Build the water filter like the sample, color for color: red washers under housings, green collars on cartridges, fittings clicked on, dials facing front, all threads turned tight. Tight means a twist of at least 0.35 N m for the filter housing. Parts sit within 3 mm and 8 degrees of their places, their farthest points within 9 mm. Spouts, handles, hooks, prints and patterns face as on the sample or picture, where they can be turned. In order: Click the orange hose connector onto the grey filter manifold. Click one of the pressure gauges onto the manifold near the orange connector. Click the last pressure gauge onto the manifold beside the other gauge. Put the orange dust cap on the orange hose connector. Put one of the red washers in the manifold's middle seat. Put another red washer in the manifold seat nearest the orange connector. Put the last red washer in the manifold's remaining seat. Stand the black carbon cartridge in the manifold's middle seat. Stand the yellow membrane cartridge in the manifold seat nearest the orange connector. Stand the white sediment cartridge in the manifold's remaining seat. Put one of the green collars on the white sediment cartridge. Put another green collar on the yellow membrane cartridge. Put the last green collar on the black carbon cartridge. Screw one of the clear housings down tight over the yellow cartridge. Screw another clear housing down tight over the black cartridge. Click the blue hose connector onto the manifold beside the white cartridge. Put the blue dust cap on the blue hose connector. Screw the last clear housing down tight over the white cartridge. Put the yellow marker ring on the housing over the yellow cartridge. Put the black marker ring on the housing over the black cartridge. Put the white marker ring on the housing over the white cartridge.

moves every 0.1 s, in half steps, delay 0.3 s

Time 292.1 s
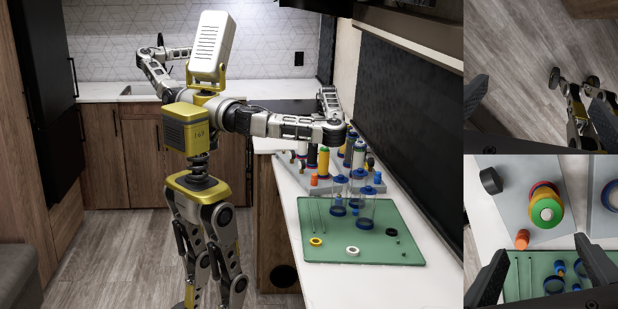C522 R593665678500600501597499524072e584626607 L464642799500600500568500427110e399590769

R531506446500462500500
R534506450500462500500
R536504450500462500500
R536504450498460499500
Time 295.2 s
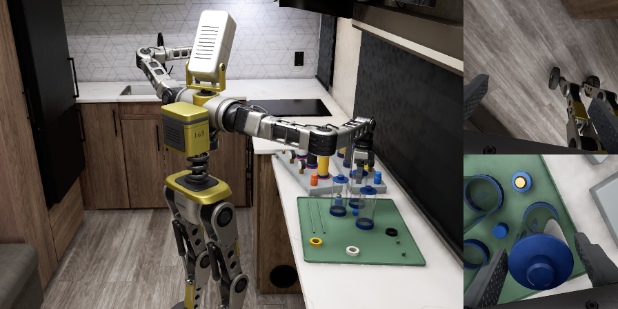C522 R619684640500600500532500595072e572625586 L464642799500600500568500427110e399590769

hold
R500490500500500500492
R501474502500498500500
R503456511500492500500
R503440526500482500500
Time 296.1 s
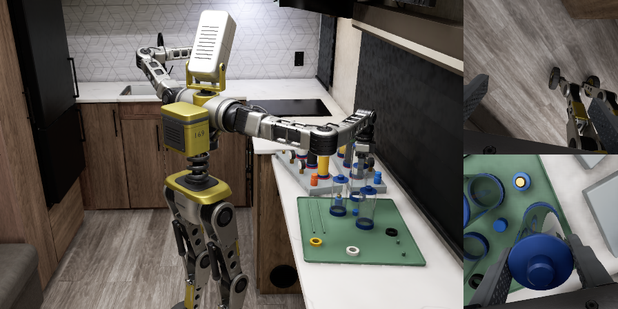C522 R620673644500600500523500597058e574625590 L464642799500600500568500427110e399590769

R497456551500462500500
R493454550500462500500
R490454549500462500500
R486452548500462500500
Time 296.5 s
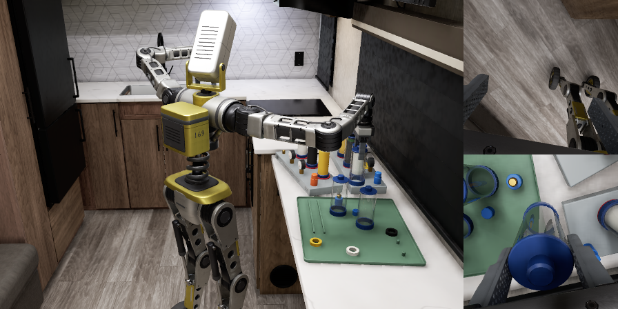C522 R620663654500600500495500600058e579623598 L464642799500600500568500427110e399590769

R481452549500462500500
R478454546500462500500
R474454545500462500500e509472532
R473454542500462500500e506460529
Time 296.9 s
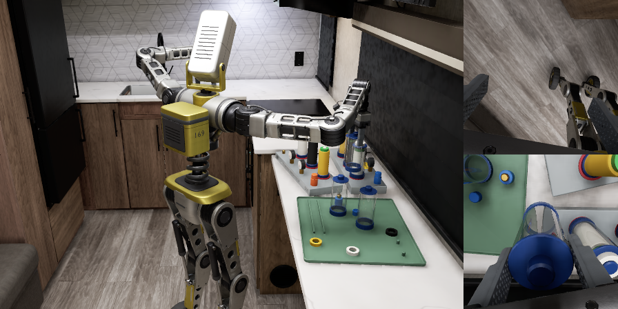C522 R617653665500600500467500594058e583621607 L464642799500600500568500427110e399590769

R470456539500462500500e503460524
R466460538502462501500e502466521
R464470535502462501500e500462521
R463482533500462500500e501474519
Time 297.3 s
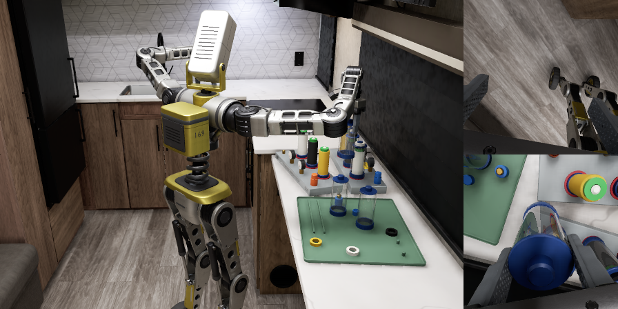C522 R612643674500600500442500581058e585614614 L464642799500600500569500427110e399590769

R461490532500464500500e503488520
R460498530500462500500e503496518
R463506527500464500500e503498518
R466508523500468500500
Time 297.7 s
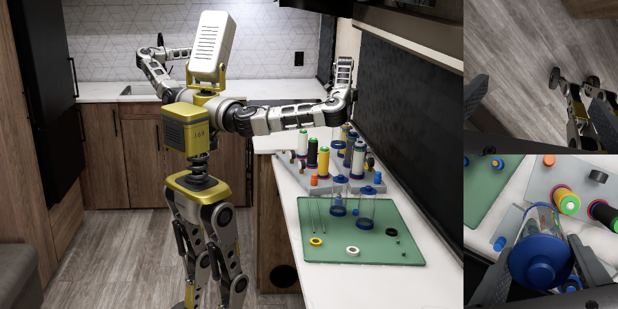C522 R604637681500600500421500561058e585609618 L464642799500600500568500427110e399590769

R472510517500476500500
R482508511500484500500
R490504505499492502500
hold
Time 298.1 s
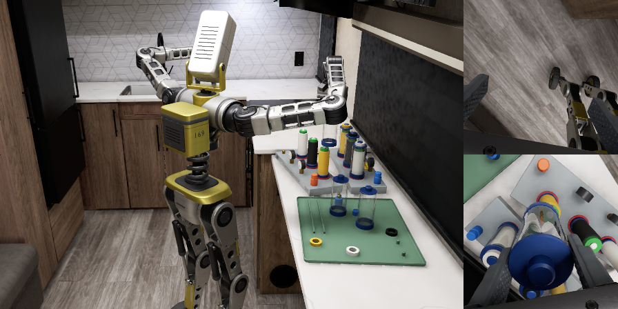C522 R596638687500600500408500540058e586609620 L464642799500600500568500427110e399590769

R500500500500500500500
R500500500
hold
R500506500
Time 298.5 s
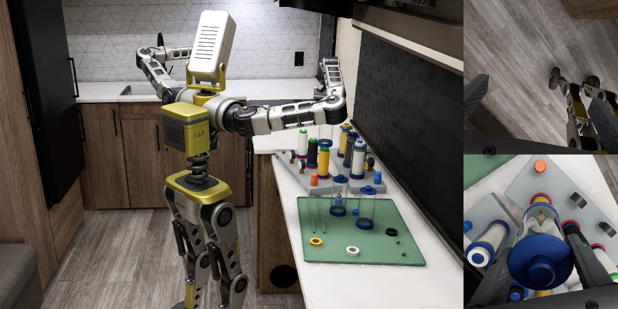C522 R594639688500600500406500535058e586609621 L464642799500600500568500427110e399590769

R501518502
R501536502
R500554500
R500570500
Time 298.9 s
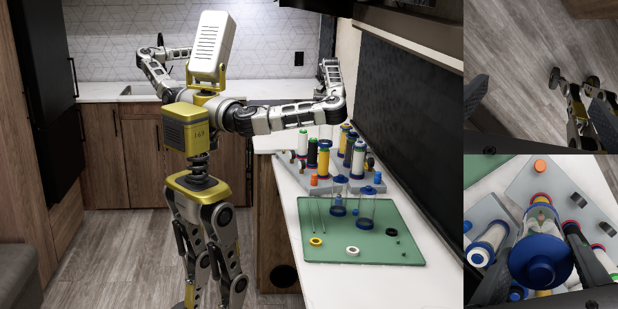C522 R594641688500600500406500535058e586610621 L464642799500600500568500427110e399590769

R500580500
R500584500
R500580500
R500566500
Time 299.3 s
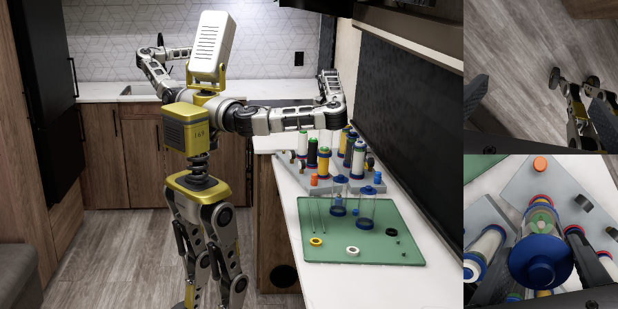C522 R594655688500600500406500535058e586615619 L464642799500600500568500427110e399590769

R500548500e499508496
R500532500
R500520500
R500514500
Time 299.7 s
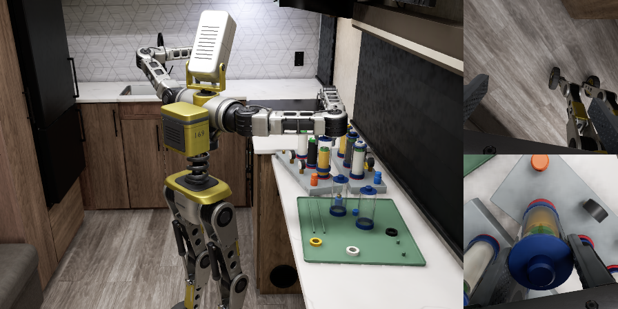C522 R594670688500600500406500535058e586620617 L464642799500600500568500427110e399590769

hold
hold
hold
R502500501
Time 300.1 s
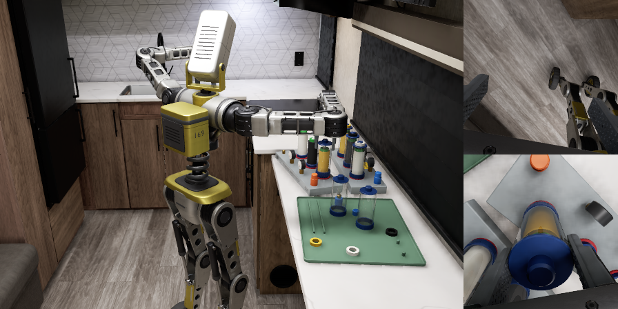C522 R594672688500600500406500535058e586620617 L464642799500600500568500427110e399590769

hold
hold
hold
R500500500
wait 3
R500504500500546500508
R500508500500592500500
R500508500500610500500
R500508500500612500500
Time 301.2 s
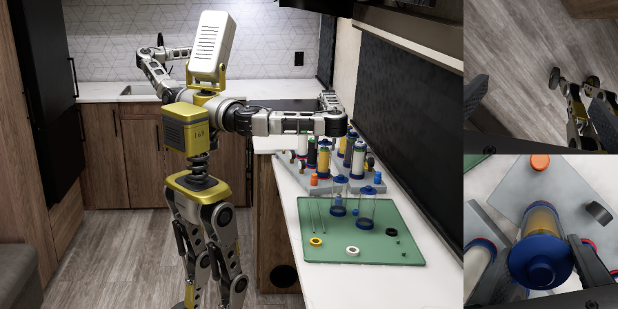C522 R594672688500600500407500538058e586620617 L464642799500600500569500427110e399590769

R500508500500612500500
R500508500500612500500e499494498
R500506500500612500500
R500506500500612500500
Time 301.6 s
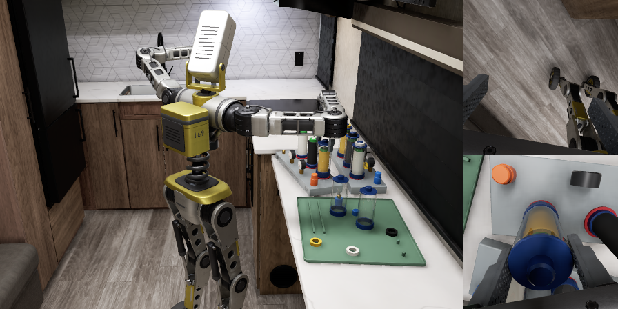C522 R594672688500600500463500593058e586621617 L464642799500600500568500427110e399590769

R500506500500612500500
R500506500500612500500
R500506500500614500500
R500506500500614500500
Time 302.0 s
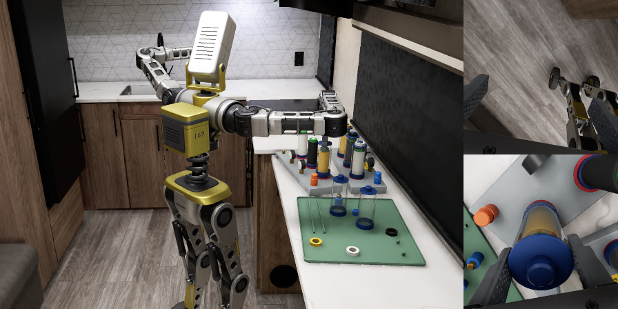C522 R594672689500600500543500590058e586620617 L464642799500600500568500427110e399591769

R500506500500612500500e500498500
R500504500500612500500
R500504500500612500500
R500504500500612500500
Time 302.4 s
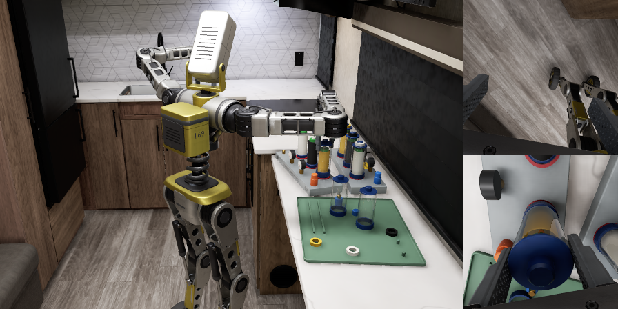C522 R594672689500600500595500530058e586620617 L464642799500600500568500427110e399590769

R500504500500612500500e499496496
R500504500500612500500
R500504500500612500500
R500502500500612500500
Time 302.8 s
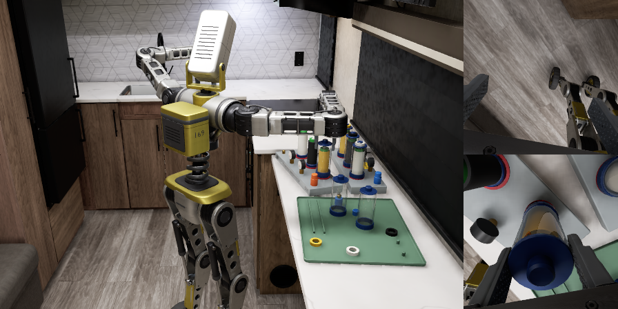C522 R594672689500600500587500450058e586620617 L464642799500600500568500427110e399590769

R500502500500612500500
R500502500500612500500e499494502
R500502500500612500500
R500502500500612500500
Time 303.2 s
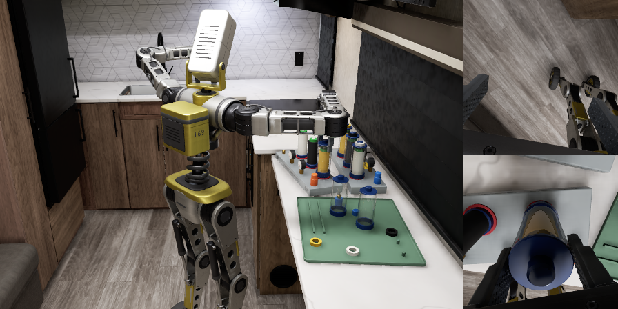C522 R594672688500600500522500402058e586620617 L464642799500600500568500427110e399590769

R500502500500612500500
R500502500500612500500
R500500500500612500500
R500500500500604500500e499492502
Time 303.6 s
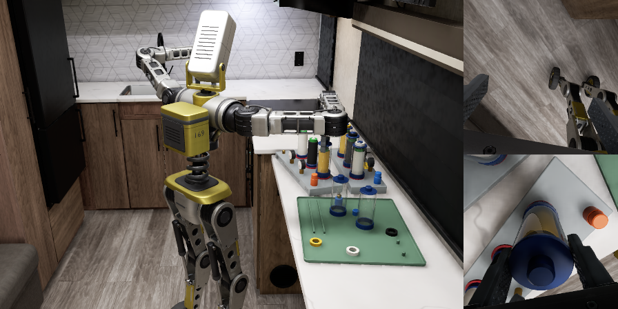C522 R594672688500600500443500418058e586620617 L464642799500600500569500427110e399590769

R500500500500566500500
hold
R500500500500504500500
hold
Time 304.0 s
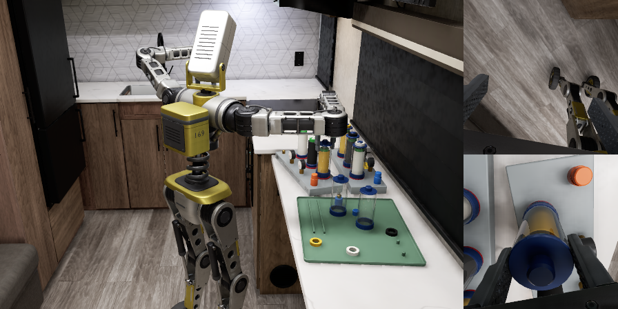C522 R594673688500600500402500480058e586619617 L464642799500600500569500427110e399591769

hold
R500500500500492500511
R500500500500480500500
R500500500500444500500
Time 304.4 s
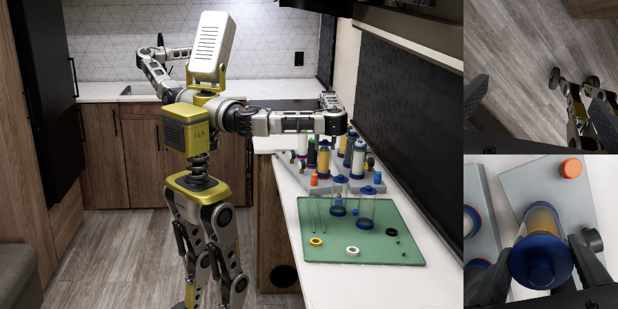C522 R594673688500600500401500485058e586619617 L464642799500600500569500427110e399591769

R500500500500408500500
R500500500500392500500
R500500500500388500500
R500500500500388500500
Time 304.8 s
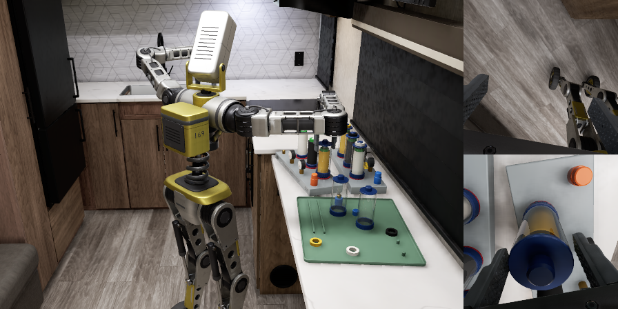C522 R594672688500600500415500448069e586619617 L464642799500600500568500427110e399591769

R500500500500388500500e500498500
R500500500500386500500
R500500500500386500500
R500500500500388500500
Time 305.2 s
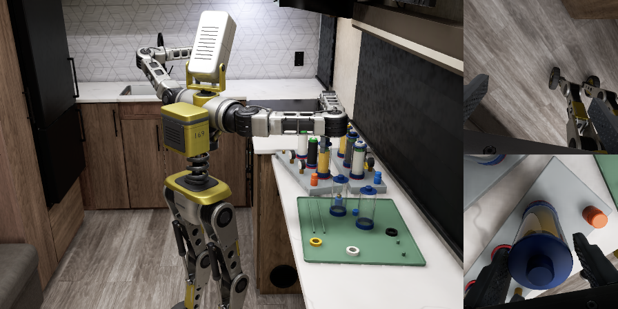C522 R594673688500600500480500402069e586620617 L464642799500600500568500427110e399590769

R502500501500388500500e500498500
R500500500500388500500
R499500502500388500500
R500500500500388500500
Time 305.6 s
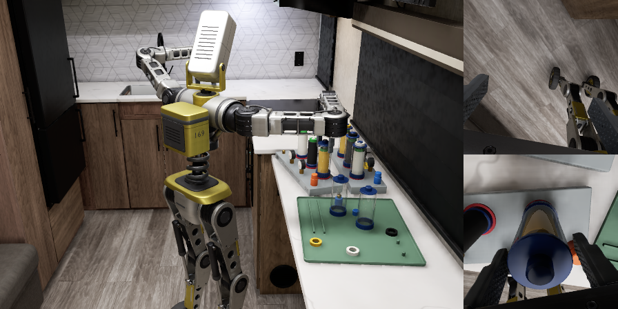C522 R594672688500600500560500420069e586620617 L464642799500600500568500427110e399590769

R500500500500388500500
R500500500500386500500e499494498
R500500500500386500500
R500498500500388500500
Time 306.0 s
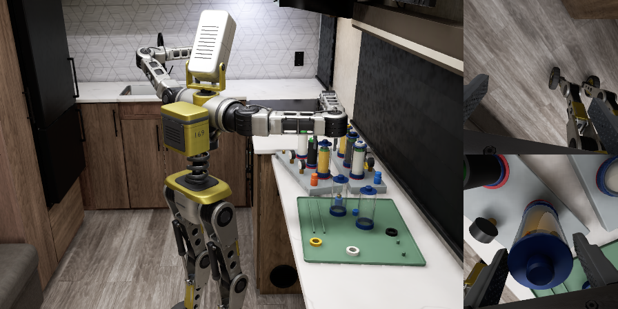C522 R594672688500600500599500490069e586621617 L464642799500600500568500427110e399590769

R500498500500388500500
R500500500500388500500
R500500500500388500500
R500500500499388502500e500496500
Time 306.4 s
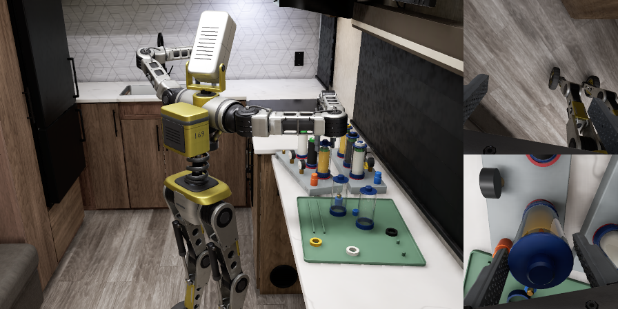C522 R594672688501600500574500567069e586620617 L464642799500600500568500427110e399591769

R500500500499388502500
R500500500500386500500
R500502500500386500500
R500500500500388500500
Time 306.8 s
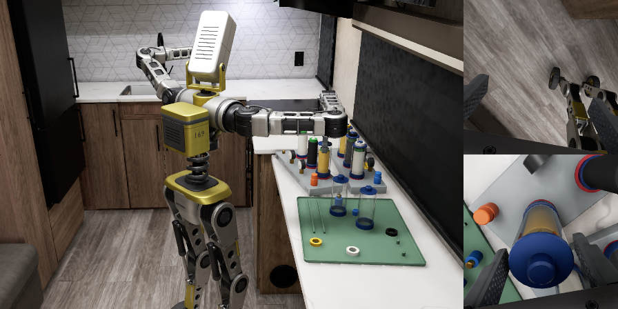C522 R594672688500600500501500600069e586620617 L464642799500600500568500427110e399590769

R500500500500388500500
R500500500500388500500e499494498
R500500500500396500500
R500498500500434500500
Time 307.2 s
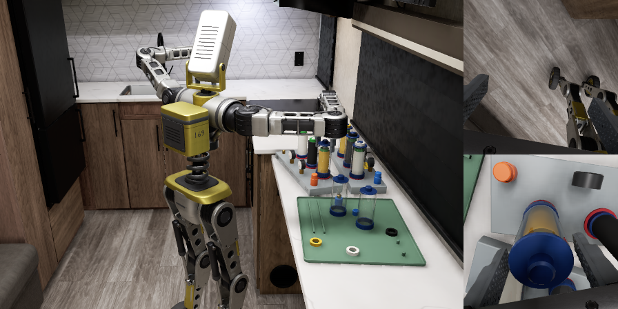C522 R594672688500600500426500568069e586621617 L464642799500600500568500427110e399590769

R500500500500474500500
hold
hold
R500500500500508500487
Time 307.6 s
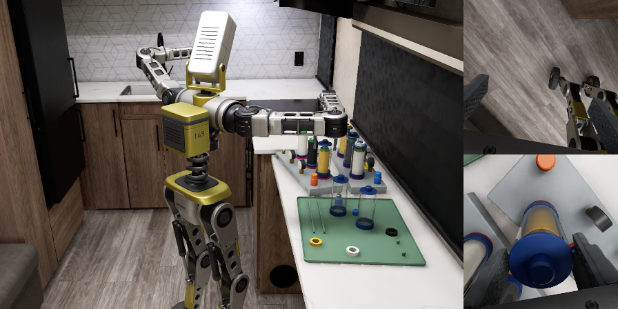C522 R594672688500600500403500523069e586620617 L464642799500600500568500427110e399591769

R500500500500522500500
R500500500500556500500
R500500500500592500500
R500500500500610500500
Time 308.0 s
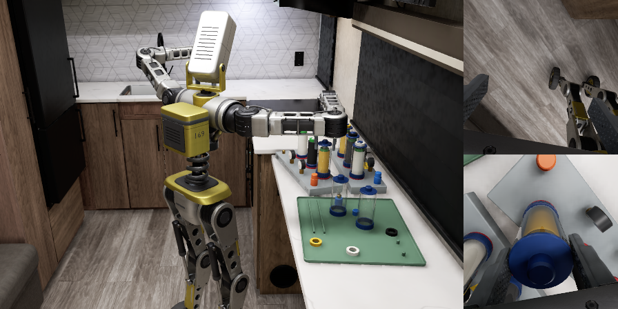C522 R594672688500600500405500530058e586621617 L464642799500600500569500427110e399591769

R500500500500612500500
R500500500500612500500e500496500
R500500500500612500500
R500500500500612500500
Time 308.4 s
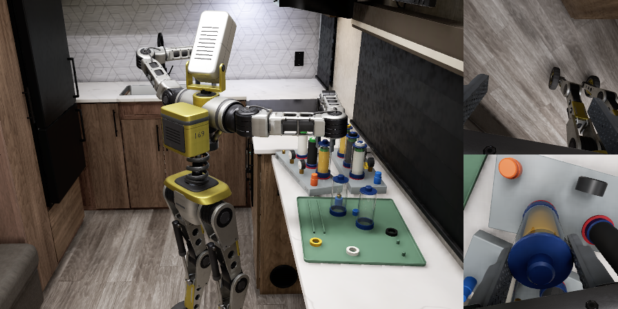C522 R594672688500600500450500586058e586621617 L464642799500600500568500427110e399591769

R500500500500614500500
R500500500500614500500e499494502
R500500500500612500500
R501500498500612500500
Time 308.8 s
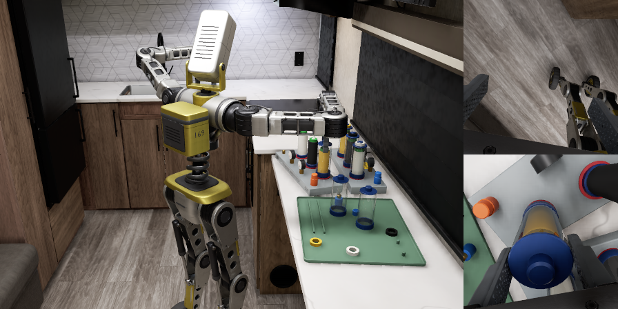C522 R594672688500600500530500595058e586621617 L464642799500600500568500427110e399590769

R501500498500612500500
R500500500500614500500
R500500500500614500500
R500500500500612500500e500496500
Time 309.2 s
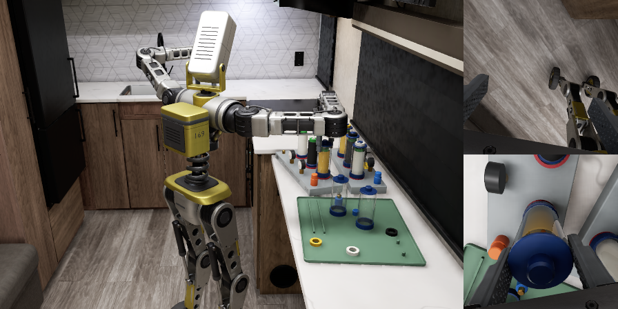C522 R594673688500600500591500542058e586620617 L464642799500600500569500427110e399591769

R500500500500612500500
R500500500500614500500
R500500500500614500500
R500500500500612500500e499492502
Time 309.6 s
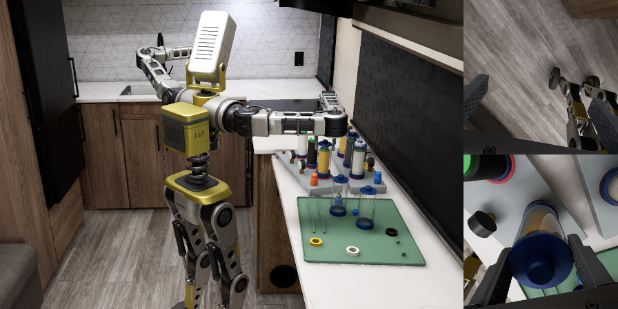C522 R594673688500600500592500461058e586620617 L464642799500600500568500427110e399590769

R500500500500612500500
R500500500500612500500
R500500500500612500500
R500500500500614500500
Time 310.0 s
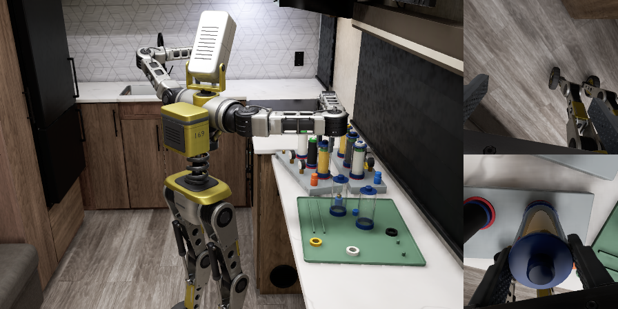C522 R594673688500600500533500406058e586619617 L464642799500600500569500427110e399591769

R500500500500614500500
R500500500500612500500
R500500500500612500500e499494496
R500500500500612500500
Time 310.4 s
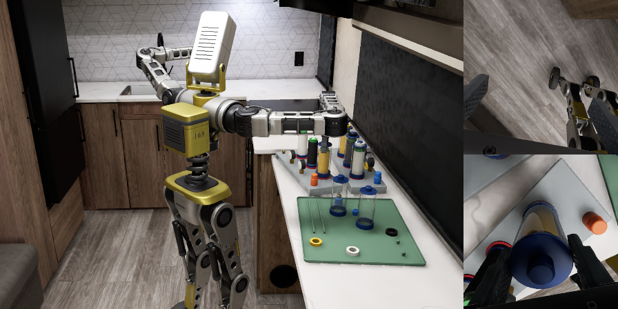C522 R594673688500600500452500412058e586620617 L464642799500600500568500427110e399591769

R500500500500606500500
R500500500500568500500
hold
hold
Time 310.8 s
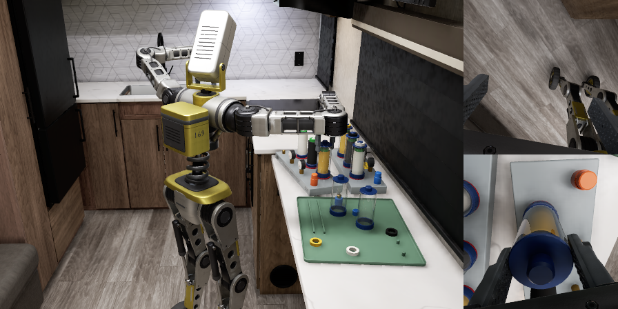C522 R594673688500600500403500474058e586619617 L464642799500600500568500427110e399590769

hold
R500500500500494500510
R500500500500480500500
R500500500500444500500
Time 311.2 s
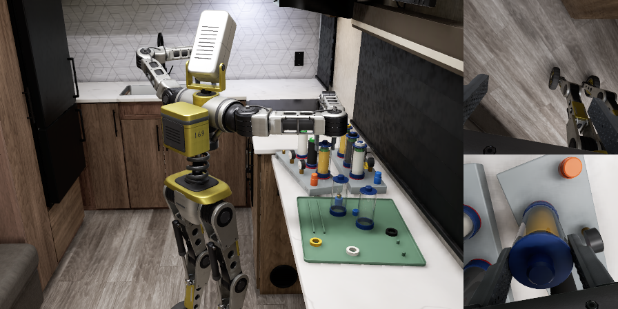C522 R594673688500600500401500485058e586620617 L464642799500600500568500427110e399590769

R500500500500408500500
R500500500500390500500e500498500
R500500500500388500500
R500500500500388500500
